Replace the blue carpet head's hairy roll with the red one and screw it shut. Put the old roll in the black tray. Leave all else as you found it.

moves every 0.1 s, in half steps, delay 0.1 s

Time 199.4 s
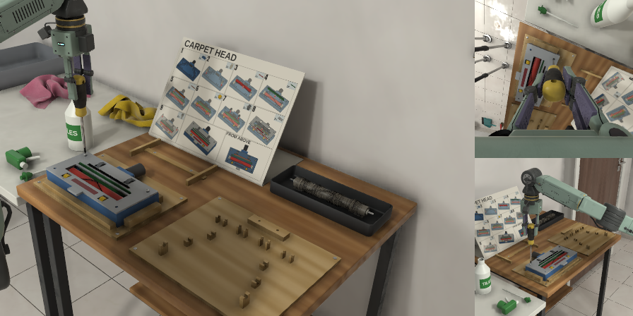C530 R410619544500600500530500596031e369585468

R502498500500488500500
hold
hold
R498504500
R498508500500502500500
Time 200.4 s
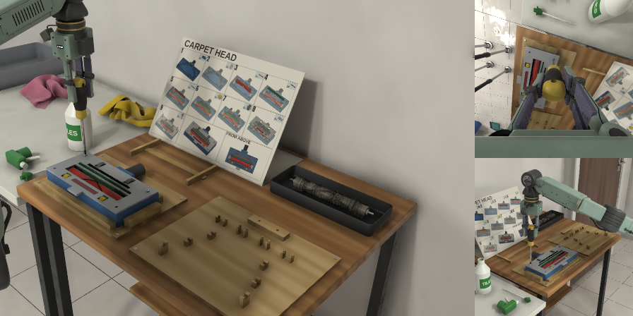C530 R410621545500600500561500579031e368587469

R500504498500616500500
R500504498500620500500
R500504500498620500500
R500504500498618502500
R500504500498620502500
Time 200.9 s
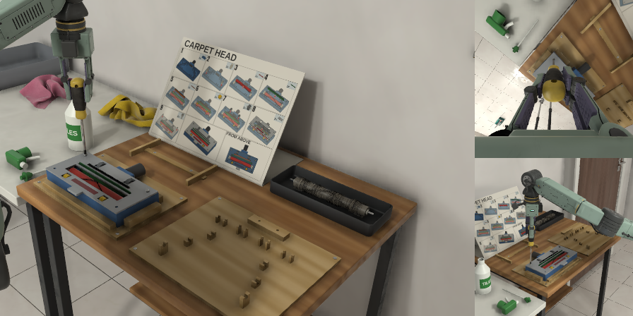C530 R410621544500600500600500494031e368590470

R498504500500618500500
R498504500498616500500
R498504500500616500500
R500504500500616502500
R498504500500620502500
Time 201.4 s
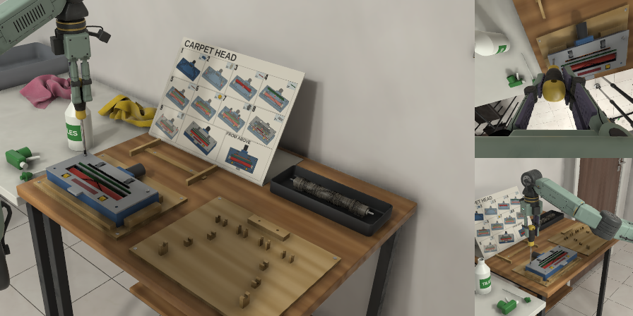C530 R410621544501600500542500409031e368593472

R498504502500620500500
R498504502500618500500
R500504502500618502500e500496498
R500504500500618502500
R500504500500620500500
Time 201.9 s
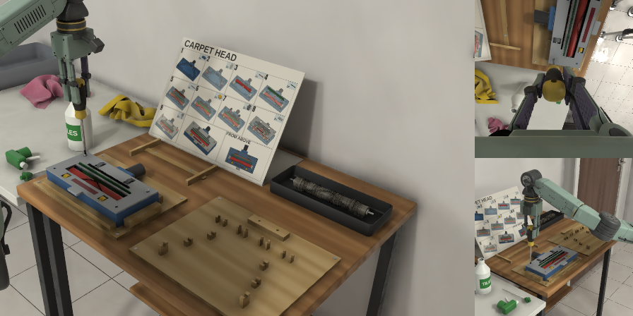C530 R410621544500600500430500429031e368594473

R500504502500618500500
R500504502500618500500
R500504502500622500500
R500502500500614500500
R500496500500568500500
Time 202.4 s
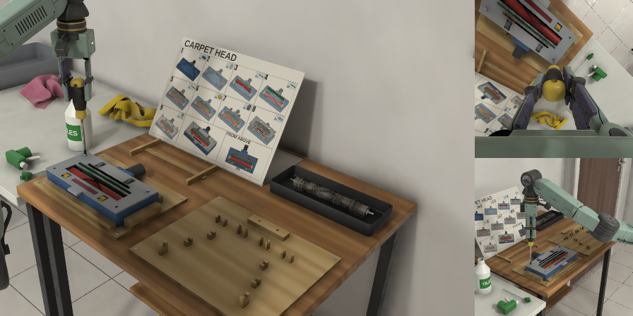C530 R410621544499600500404500529031e368596473

R500488500500510498500
R500486500500448500500
R500494500502404500500
R500500500502386500500
R500500500500386500500
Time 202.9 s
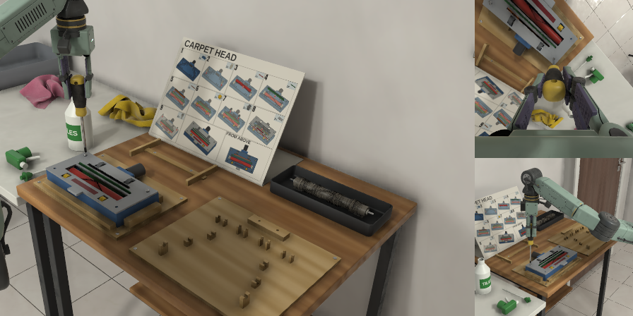C530 R410620544500600500400500490031e369595473

R500498500500386500500
R502498500500384500500
R500500500500386500500
R500500500500388500500
R500500500500384500500
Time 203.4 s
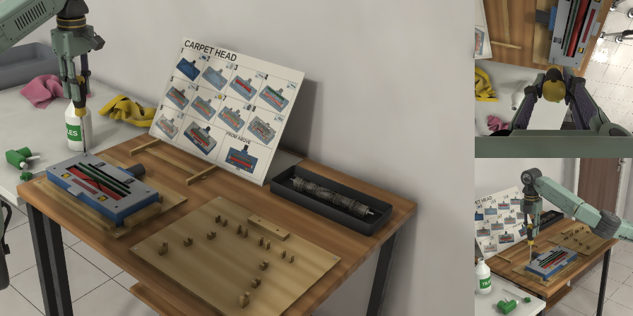C530 R410620544500600500458500409031e369592472

R500498500502386500500
R498498500502386500500
R500498500500384500500
R500500500500386500500
R500500500500384500500
